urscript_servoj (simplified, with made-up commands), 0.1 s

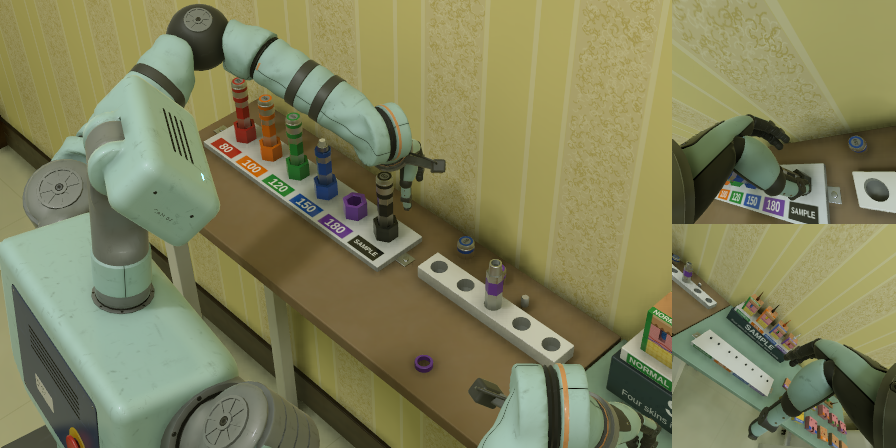R joints 129 134 -83 118 139 -107 47, 317 -472 329, 0 0 -100, 100 0 0, 81, tips 13 -10 103, 18 89 104, 3 90 105. L joints 111 51 -99 101 102 -100 151, 564 150 130, 5 -5 -100, -73 -69 0, 53, tips 13 -6 105, 20 -72 105, 5 -72 105. Torso joints 225. Base. Camera -212 -875 1237, 39 63 -67, 82 -57 -5
right: servoj([2.2467, 2.3445, -1.4526, 2.0554, 2.4244, -1.8589, 0.8125])
right: rq_move(0)
right: set_thumb([0.013, -0.010, 0.103])
right: set_index([0.018, 0.089, 0.104])
right: set_middle([0.003, 0.090, 0.105])
left: servoj([1.9350, 0.8948, -1.7207, 1.7620, 1.7774, -1.7522, 2.6364])
left: rq_move(87)
left: set_thumb([0.013, -0.006, 0.105])
left: set_index([0.020, -0.072, 0.105])
left: set_middle([0.005, -0.072, 0.105])
set_torso([0.225])
set_base([0.000, 0.000, 0.0000])

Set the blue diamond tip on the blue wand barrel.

right: servoj([2.2468, 2.3450, -1.4521, 2.0556, 2.4258, -1.8591, 0.8130])
left: servoj([1.9255, 0.7137, -1.7614, 1.5691, 1.8421, -1.7906, 2.7880])
left: rq_move(86)
left: set_middle([0.005, -0.072, 0.106])
set_base([0.000, 0.000, -0.0001])
